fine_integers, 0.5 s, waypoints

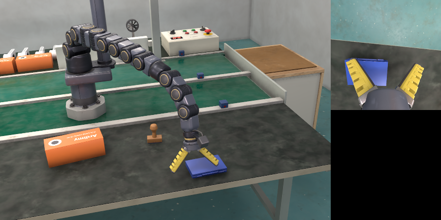R 562 308 38, 32 0 -95, 0 -100 0, 88. Camera 1419 74 687, -88 16 -45, 20 98 -5
56158,30830,3812,-30959,-55,-5083,8811

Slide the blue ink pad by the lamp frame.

54756,32744,1144,-30955,-624,-4957,8804
